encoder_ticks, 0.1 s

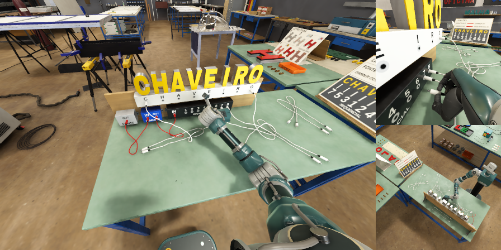R joints 34 31 -31 95 -14 -96 116, 646 -313 48, 60 -11 -79, 1 -99 15, 1, tips 17 34 106, 19 56 109, 7 45 64, -10 43 57, -22 42 52. Torso joints 644. Base. Head -11 46. Camera 133 -19 547, 68 -14 -72, -20 -98 0
2438,2398,1700,3125,1889,953,3367,1,17,34,106,19,56,109,7,45,64,-10,43,57,-22,42,52,644,0,0,2048,1918,2569

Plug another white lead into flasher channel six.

2439,2391,1700,3110,1885,960,3373,0,18,38,105,20,51,106,7,45,65,-10,42,57,-21,41,52,644,0,0,2048,1918,2569
